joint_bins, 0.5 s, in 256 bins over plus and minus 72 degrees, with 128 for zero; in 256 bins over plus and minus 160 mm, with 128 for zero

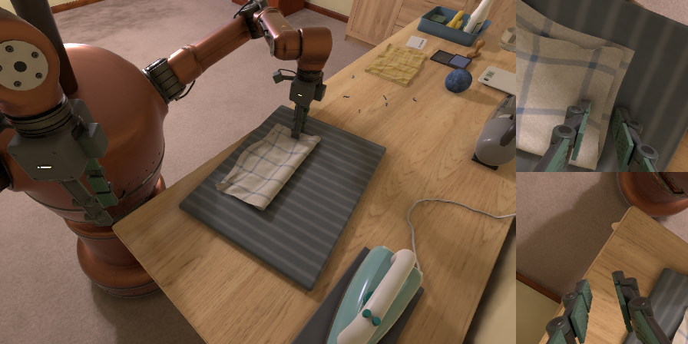R joints 137 66 -57 118 136 -107 47, 492 -99 981, 0 0 -100, -75 66 0, 29. L joints -33 100 76 125 112 -101 54, 491 470 801, -1 0 -100, -25 97 0, 29. Torso joints 83. Camera 857 -129 1392, -43 49 -76, 73 68 3

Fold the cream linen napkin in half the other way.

128 128 128 128 128 128 128 53 128 129 128 129 128 129 129 0 128
